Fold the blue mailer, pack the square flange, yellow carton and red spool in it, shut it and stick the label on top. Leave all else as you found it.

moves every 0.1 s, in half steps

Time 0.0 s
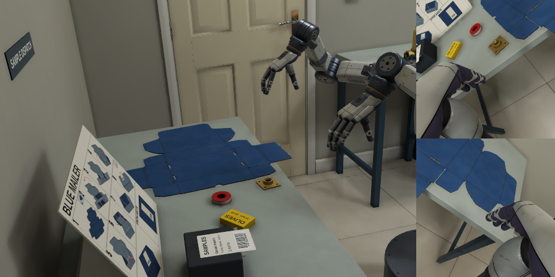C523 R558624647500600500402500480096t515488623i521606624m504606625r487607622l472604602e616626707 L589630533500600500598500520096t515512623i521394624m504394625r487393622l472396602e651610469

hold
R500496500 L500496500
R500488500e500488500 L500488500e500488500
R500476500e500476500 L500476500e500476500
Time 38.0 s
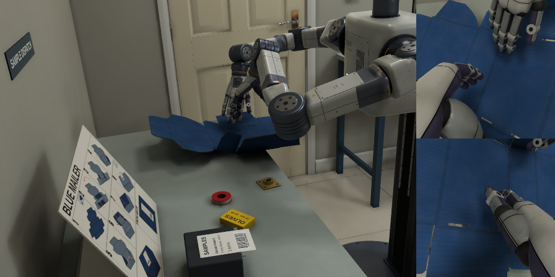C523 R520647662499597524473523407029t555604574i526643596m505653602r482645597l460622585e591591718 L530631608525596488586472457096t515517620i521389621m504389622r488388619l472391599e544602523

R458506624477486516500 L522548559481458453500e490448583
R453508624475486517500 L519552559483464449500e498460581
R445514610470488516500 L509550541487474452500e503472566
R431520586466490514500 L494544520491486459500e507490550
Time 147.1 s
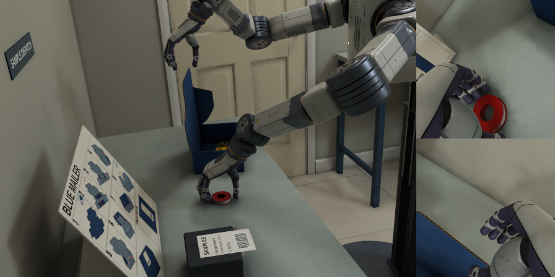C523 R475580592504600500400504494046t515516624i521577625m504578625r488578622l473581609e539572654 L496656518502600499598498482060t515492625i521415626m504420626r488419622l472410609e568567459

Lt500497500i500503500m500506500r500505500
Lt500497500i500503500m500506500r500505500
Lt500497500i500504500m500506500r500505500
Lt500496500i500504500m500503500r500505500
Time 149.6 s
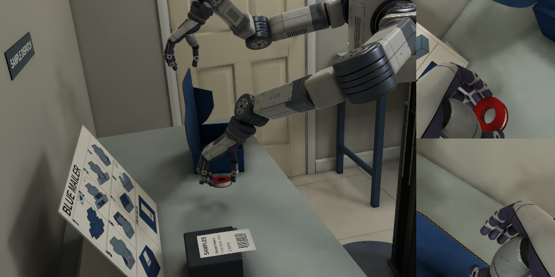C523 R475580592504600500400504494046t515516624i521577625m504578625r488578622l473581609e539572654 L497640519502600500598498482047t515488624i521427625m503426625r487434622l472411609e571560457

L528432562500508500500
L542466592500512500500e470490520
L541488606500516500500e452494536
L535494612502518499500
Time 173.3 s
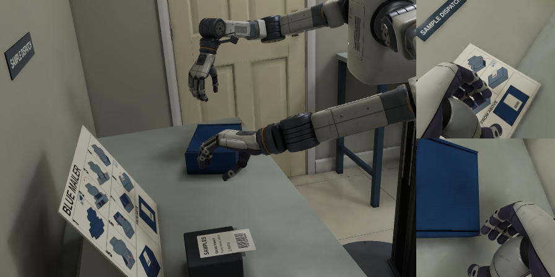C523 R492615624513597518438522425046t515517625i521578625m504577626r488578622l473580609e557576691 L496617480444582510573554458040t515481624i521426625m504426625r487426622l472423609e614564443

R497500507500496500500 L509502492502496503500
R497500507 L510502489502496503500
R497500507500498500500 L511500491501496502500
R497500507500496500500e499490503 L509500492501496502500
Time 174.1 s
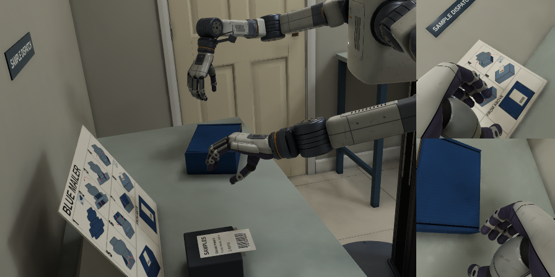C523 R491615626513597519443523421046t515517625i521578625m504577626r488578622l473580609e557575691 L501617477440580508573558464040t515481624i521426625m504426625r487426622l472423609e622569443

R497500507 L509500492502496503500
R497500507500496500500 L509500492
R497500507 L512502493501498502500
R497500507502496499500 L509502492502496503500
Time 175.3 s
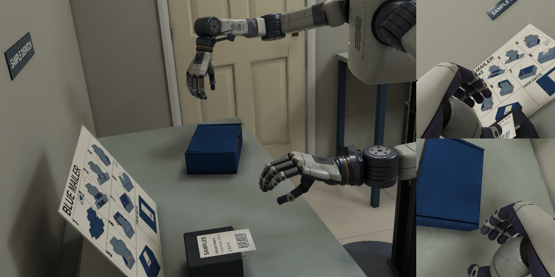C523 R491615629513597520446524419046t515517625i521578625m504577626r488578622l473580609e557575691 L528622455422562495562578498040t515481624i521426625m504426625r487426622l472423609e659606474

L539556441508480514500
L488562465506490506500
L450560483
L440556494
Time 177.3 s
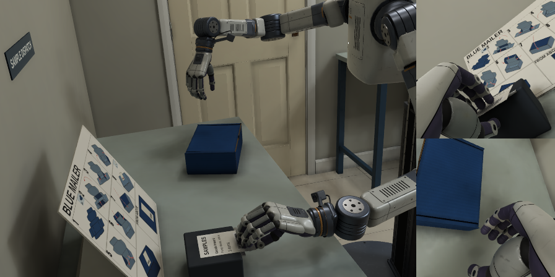C523 R490615629514597520446524419046t515517625i521578625m504577626r488578622l473580609e557575691 L509641444419557490557582507020t515472624i521437625m504437625r487442622l472437610e634627485

Li500504500m500505500r500501499l500506500
Li500504500m500505500l500506500
Li500504500m499500500l501506500
Lt500501500m500499499
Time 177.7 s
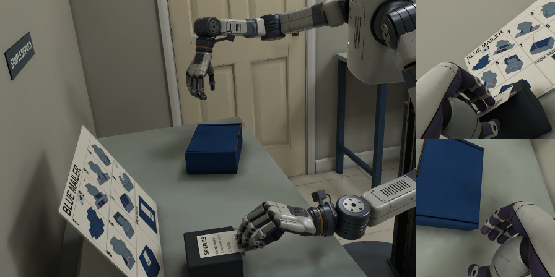C523 R491615629514597520446524419046t515517625i521578625m504577626r488578622l473580609e557575691 L509641444419557490557582507018t515474624i521441626m504440626r487443621l472444610e634627485

Lt500495499i500502499m500502499l500500499
Lt500492499i499503499m500504499r500501500
Lt500492499
L500502500
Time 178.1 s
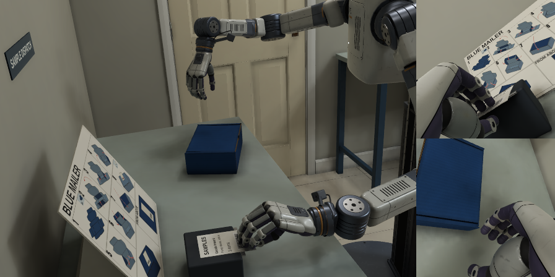C523 R491615629514597520446524419046t515517625i521578625m504577626r488578622l473580609e557575691 L509641444419557490557582507011t515467623i521442625m504440626r487443621l472445609e634627485

L500496500i500503499
L497486499t500497500i500505499m501505499r500501500l500502501
L497474499
L496466500t500497499i500503499
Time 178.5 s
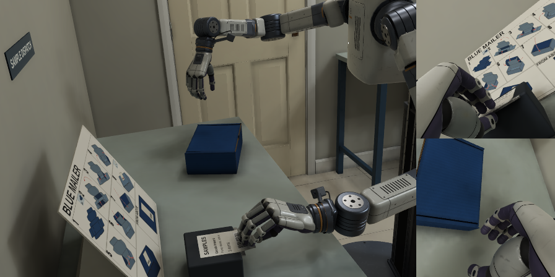C523 R490615629514597520446524419046t515517625i521578625m504577626r488578622l473580609e557575691 L509638444419558490557582507004t515464623i521446625m504445625r487444621l472446610e635625483

L496462500t500496499i500503499m500503500r500501500l501501500
L495458499t500499502i500502501m500503501r500505500
L496456498m500504501
L499452498t500498501i500496501
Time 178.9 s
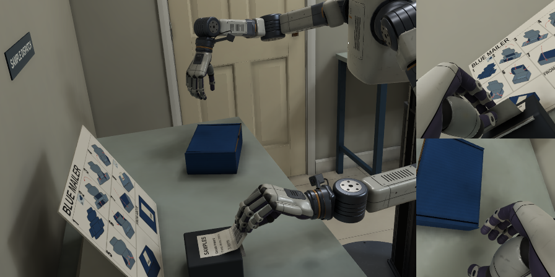C523 R490615629514597520446524419046t515517625i521578625m504577626r488578622l473580609e557575691 L508630444419558490557582507000t516463625i521448625m504448626r487448622l473447610e637620477

L500444500t499495500
L500434500t500494498i500503499m500501499r500504500l500504500
L500432500t500490496i500508498m500502498
L500438500t501485493i499512496m500505497
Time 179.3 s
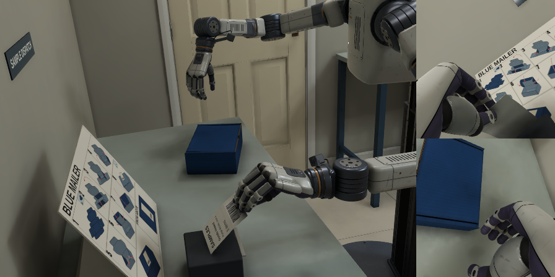C523 R491615629514597520446524419046t515517625i521578625m504577626r488578622l473580609e557575691 L508617444419558490557582507000t515461624i521447625m504449625r487452622l472450610e640610466

L500462500t502483493i499509497
L500486500
hold
Lt502485494
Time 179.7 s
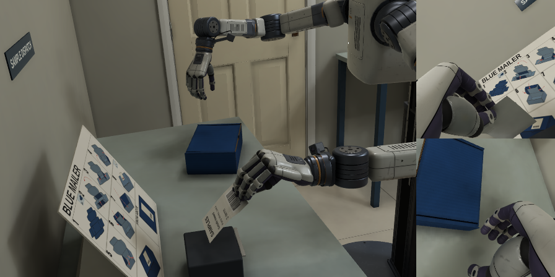C523 R490615629514597520446524419046t515517625i521578625m504577626r488578622l473580609e557575691 L508611444419558490557582507000t515459624i520448625m504450625r487453622l473451610e641605462

hold
hold
L470498544500502500500
L441494587500506500500e453490477
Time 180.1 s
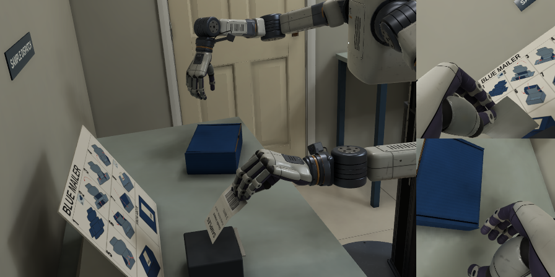C523 R491615629513597520446524419046t515517625i521578625m504577626r488578622l473580609e557575691 L506612448419558491557582507000t515459624i520448625m504450625r487453622l473451610e640604462

L430490605498506501500e438488475
L434492608500506500500e431488479
L439490612500506500500e425492485
L445490610500506500500e423500493
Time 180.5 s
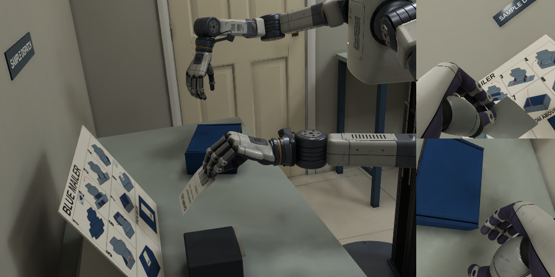C523 R490615629514597520446524419046t515517625i521578625m504577626r488578622l473580609e557575691 L491610471418557494557582504000t515459624i520448625m504450625r487453622l473451610e625602457

L449492613500506500500e423508504
L456494616500506500500e425518515
L466494621500508500500e432528527
L477496624500508500500e437534536
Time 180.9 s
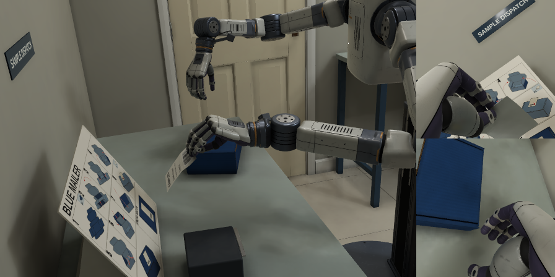C523 R490615629514597520447524419046t515517625i521578625m504577626r488578622l473580609e557575691 L482608496418557497557582502000t515459624i520448625m504450625r487453622l473451610e609606460

L490496623500508500500e448536541
L503500624500508500500t501486495i500509497e458540546
L513498625500508500500e464542552
L519500624500506500500e467542557
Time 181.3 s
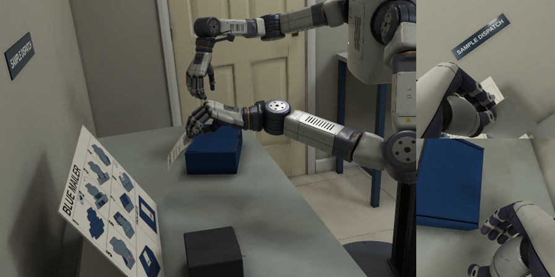C523 R490615629514597520446524419046t515517625i521578625m504577626r488578622l473580609e557575691 L482608523418557502557582499000t515460624i521448626m504450625r487453622l473451610e599614470

L523500624500506500500e469544565
L525500623500508500500e472544570
L524500621500508500500e473540575
L524500621500508500500e474538581
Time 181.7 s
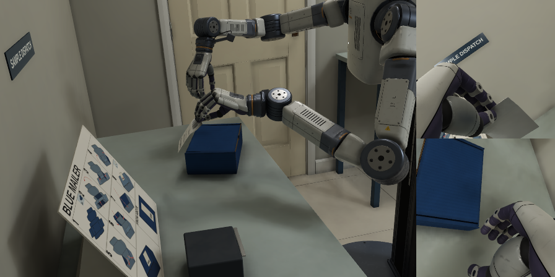C523 R490615629514597520446524419046t515517625i521578625m504577626r488578622l473580609e557575691 L487608550418557505557582496000t515460624i521449626m504450625r487453622l473451610e593624485

L525500623500506500500
L525502623502506499500
L525500623502508499500
L527502617500506500500
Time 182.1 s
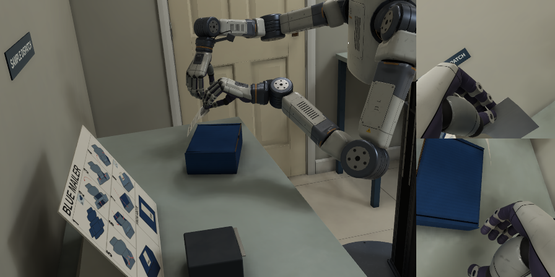C523 R490615629514597520446524419046t515517625i521578625m504577626r488578622l473580609e557575691 L492608576419558510557582493000t515460624i521449626m504450625r487453622l473451610e588630504

L523508596500504500500
L514516566500504500500
L505514532
L502506508
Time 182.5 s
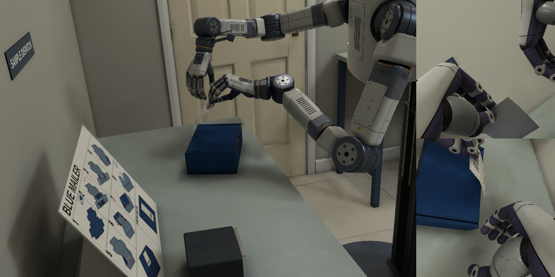C523 R490615629514597520446524419046t515517625i521578625m504577626r488578622l473580609e557575691 L496610592419557511557582492000t515460624i521449626m504450625r487453622l473451610e587633516

Li499509496
hold
hold
L502512499
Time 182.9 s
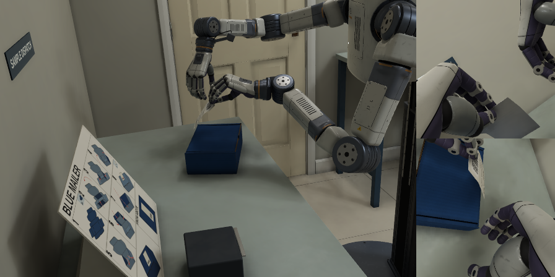C523 R490615629514597520446524419046t515517625i521578625m504577626r488578622l473580609e557575691 L496610592419558512557582492000t515460624i521449625m504449625r487453622l473451610e587633516

L503524498
L506532499
L504532500500502500500
L503530501
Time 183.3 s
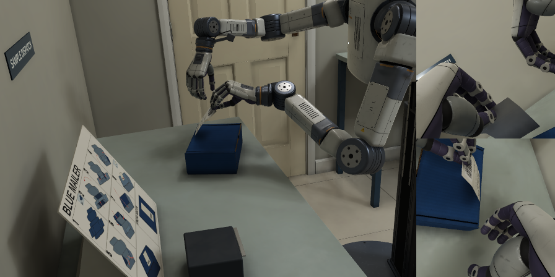C523 R490615629514597520446524419046t515517625i521578625m504577626r488578622l473580609e557575691 L497616592419558512557582492000t515460624i521449625m504449625r487453622l473451610e590634515

L502528499
L506526499e522506501
L512526497e523506500
L517522497
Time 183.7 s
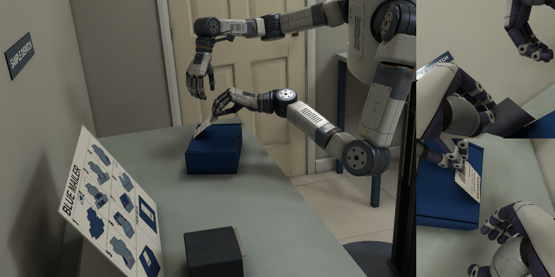C523 R490615629514597520446524419046t515517625i521578625m504577626r488578622l473580609e557575691 L498622591419558512557582491000t515460624i521449625m504449625r487453622l473451610e594635514

R499502491 L520522498
R496506447 L518522499
R494510401 L515524498
R495522384 L513526494501500502500
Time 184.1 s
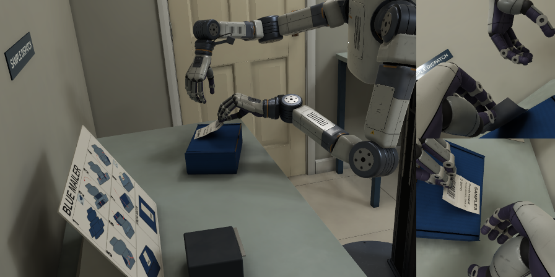C523 R490616618514597520447524419046t515517625i521578625m504577626r488578622l473580609e552576685 L502627591419557512557582491000t515460624i521449625m504449625r487453622l473451610e598635513

R498538392 L513526494501500506500
R503550424 L517528497502500515500
R505556455 L517526501504500521500
R507558477e502522487 L511518503502500515500
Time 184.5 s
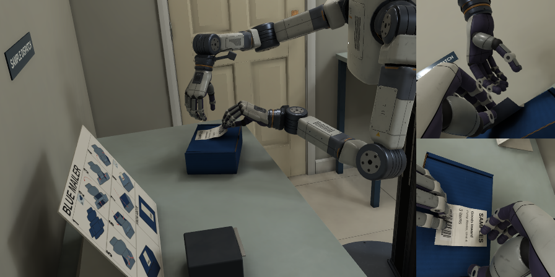C523 R490626601514597520447524419046t515517625i521578625m504577626r488578622l473580609e548581673 L505632590414549513549587493000t515460624i521449625m504449625r487453622l473451610e602636511

R507554489 L503506501
R504540495
R503524498
R504518500
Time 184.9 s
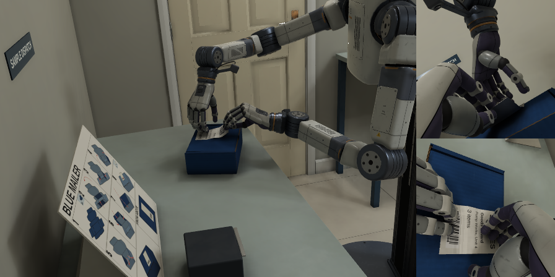C523 R491635599514597520446524419046t515517625i521578625m504577626r488578622l473580609e549585672 L506633590413547513546588493000t515460624i521449625m504449625r487453622l473451610e602636511

R503516501 Lt502486495i499510496
R501510502
Ri500500501m500501500
hold
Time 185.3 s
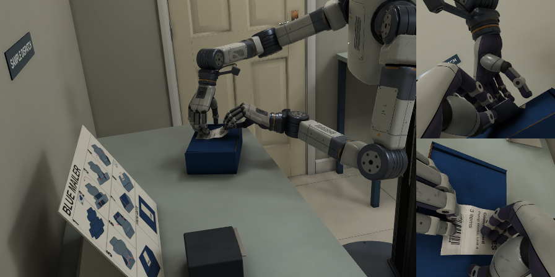C523 R491636599513597519446523419045t515517625i521577625m504577625r488578622l473580609e549586673 L506633590413547513546588493000t515460624i521449625m504449625r487453622l473451610e602636511

Ri500501501 L500500500
Lt501489496i499507497m500504498
Ri500503501 Lt500496499i500502499m500501499
Lt500501500i500499500m500499500r500499500l500499500
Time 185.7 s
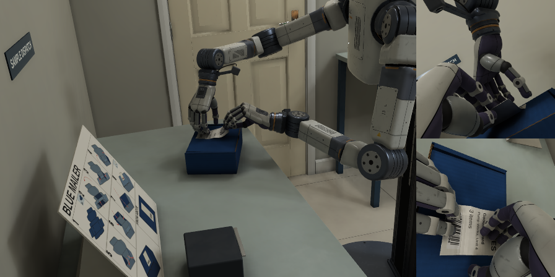C523 R491636599513597519446523419045t515517625i521576625m504578625r488578622l473580609e549586673 L506633590413547513547588493000t515460624i521449625m504449625r487453622l473451610e602636511

Lt500503500i500497500m500497500r500496500l500496500
Ri501504500 Lt500505500i500494500m500495500r500494500l499495500
Lt500512500i500487500m500489500r500487500l500484500
R501508502 Lt500513499m500489500l500485500
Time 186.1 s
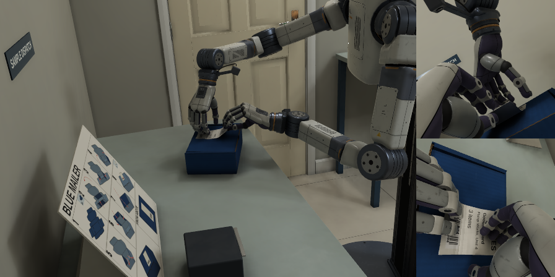C523 R491636599513597519446523419045t515517625i521576625m504578625r488578622l473580609e549586673 L506633590413547513547588493009t515467625i521443625m504443625r487446621l472444610e602636511

Ri500504500 Lt500511499r501492500
Ri500505500 Lt500507499r500494500
Lt499503500
Lt499500500
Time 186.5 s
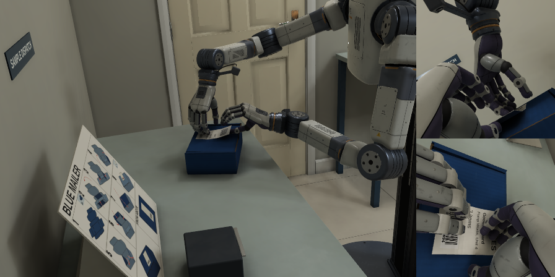C523 R491636599513597519446523419045t515517625i521577625m504578625r488578622l473580609e549586673 L505633590413547513546588493028t515478624i521435625m504435625r487436621l472433610e602636511

Ri500505501 Lt499498500
Lt500497500
Ri500505501 Lt500496500
Lt500496500
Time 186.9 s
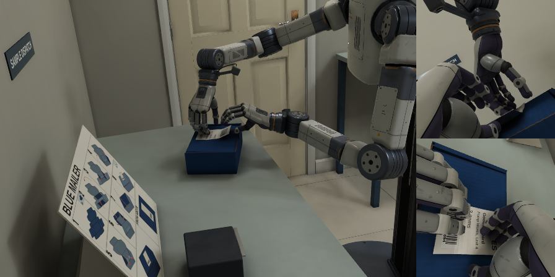C523 R491636599513597519446523419045t515517625i521577625m504578625r488578622l473580609e549586673 L506633590413547513546588493026t515476624i521435625m504435625r487435621l472433610e602636511

Ri500506500
L502500499t500497500
L511502498
Ri500506501 L520502498
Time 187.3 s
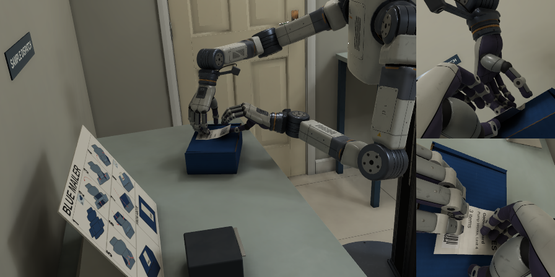C523 R491636599513597519446523419046t515517625i521577625m504578625r488578622l473580609e549586673 L506633590413547513546588493023t515473624i521435625m504435625r487435621l472433610e603636510

L526502496
L527502495t500499500
L525502494t500499500
L521502496
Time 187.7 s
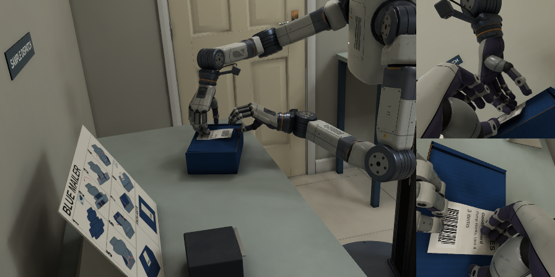C523 R492636599513597519446523419046t515517625i521578626m504578625r488578622l473580609e549586673 L512633589413547513546588493022t515472624i521435625m504435625r487435621l472433610e607637509

L521504496
L523500491
L520484467
R501506502 L513468441
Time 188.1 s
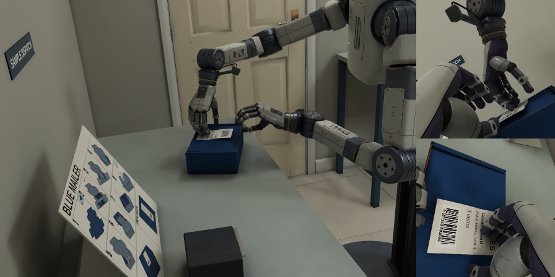C523 R491636599513597519446523419046t515517625i521578626m504578625r488578622l473580609e549586673 L517632586413547513546588493021t515472624i521435625m504435625r487435621l472433610e611636505

R503492501 L500458418e508474425
R509480499i500504500 L491456407e502466415
R520480498i500499500 L482452401e500458411
R530492496i500496500 L480452398
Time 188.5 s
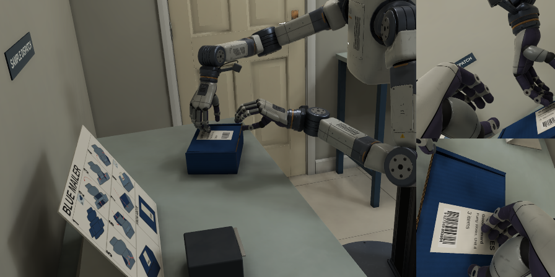C523 R494633599513597520446524419048t515517625i521582626m504578625r488578622l473580609e549584674 L516622567413547513547588493021t515472624i521435625m504435625r487435621l472433610e612629487

R528508497 L475452396
R520518498 L467458396
R509520499i500499499 L459462398
R503518501 L456466405
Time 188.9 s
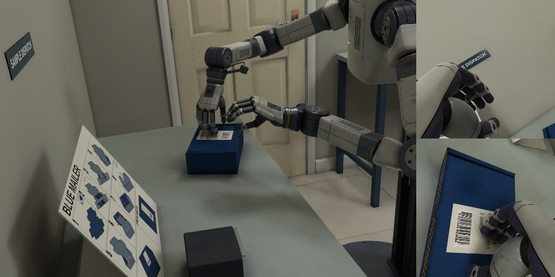C523 R498636598513597520446524419046t515517625i521578626m504578625r488578622l473580609e551586676 L509613545413547513547588493021t515472624i521435625m504435625r487435621l472433610e611616469

R500510500 L472478442
R501504502
R503492501i500501501 L498500501
R507480500
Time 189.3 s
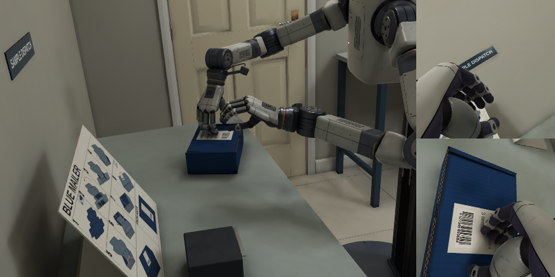C523 R499636598513597520446524419046t515517625i521578625m504578625r488578622l473580609e551586676 L505610537413547513547588493021t515471624i521435625m504435625r487435621l472433610e611610464

R520476498
R532486495
R535498495
R531508497
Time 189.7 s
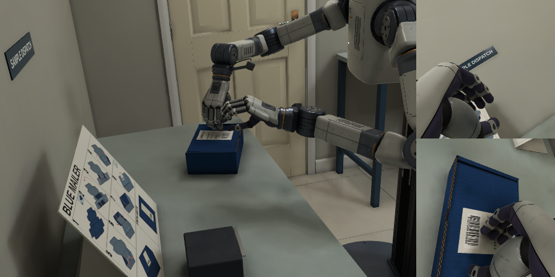C523 R504633597513597520446524419046t515517625i521578626m504578625r488578622l473580609e552586678 L505610537413547513546588493021t515471624i521435625m504435625r487435621l472433610e611610464

R521514496
R514516496
R506518499
R503516501
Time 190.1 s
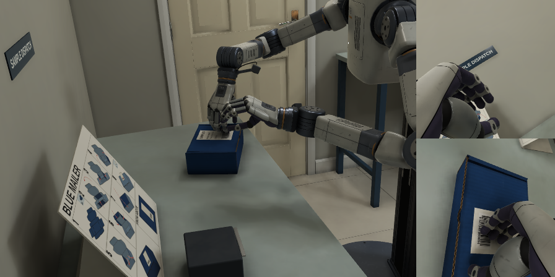C523 R507636597514597520446524419046t515517625i521578626m504578625r488578622l473580609e553588679 L505610537413547513547588493021t515471624i521435625m504435625r487435621l472433610e611610464

R500508500
hold
hold
R497492502
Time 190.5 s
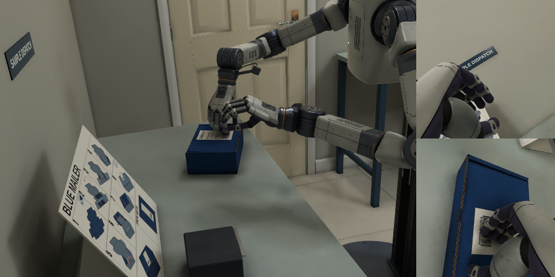C523 R507636597513597519446524419046t515517625i521577626m504578625r488578622l473580609e554588679 L505610537413547513546588493021t515471624i521435625m504435625r487435621l472433610e611610464

R490478503i500501500
R470474504
R452482506
R442492509e481482481
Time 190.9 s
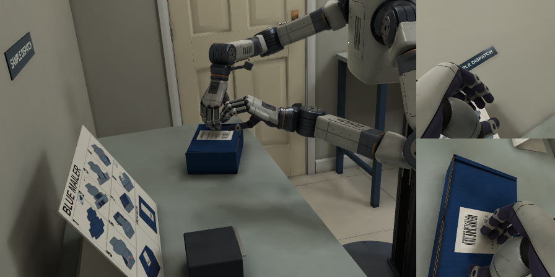C523 R500632598514597520447524419046t515517625i521578626m504578625r488578622l473580609e551586677 L505610537413547513546588493021t515471624i521435625m504435625r487435621l472433610e611610464

R441498507
R446504507
R450508507
R464514506501500502500
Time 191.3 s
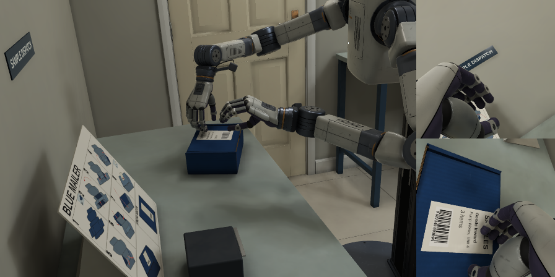C523 R489633600514597520447524419046t515517625i521578626m504578625r488578622l473580609e548584672 L505610537413547513547588493021t515471624i521435625m504435625r487435621l472433610e611611464

R479518504
R489518502
R497514499
R500510500
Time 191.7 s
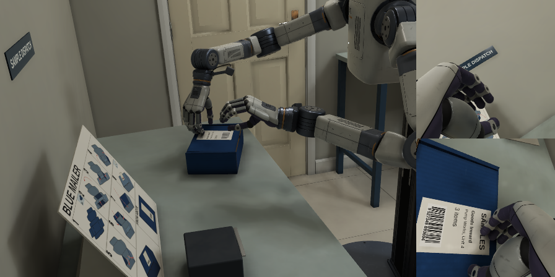C523 R487636600513597520446524419045t515517625i521577625m504578625r488578622l473580609e548585670 L505610537413547513546588493021t515471624i521435625m504435625r487435621l472433610e611610464

R501508502
hold
hold
R501486502t500488500i501515500m500513500r500511500l500511499 Lt500512500i500487500m500487500r500489500l500488500
R503462505t500486499i501519499m500516500r500513500l500512499 Lt500524500i500476500m500475500r501481501l498476499
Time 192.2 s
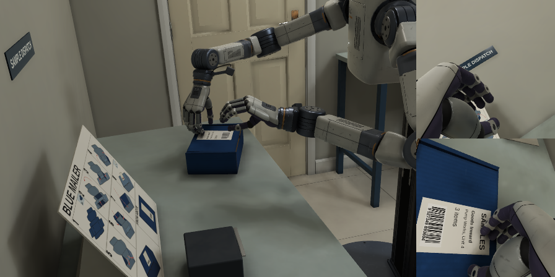C523 R487635600513597520446524419051t515514625i521580626m504580625r488580622l472583609e548584670 L505610537413547513546588493026t515474624i521433625m504432625r487433621l472430610e611611464

R504430519i500514499m500512500 Lt500523500i500477500r500476500l499478499
R511414538i500503500m500504500l500503499 Lt500515500m500486500l501488498
R518418561i500498501m500499500 Ll502497499
R523436580e527468568
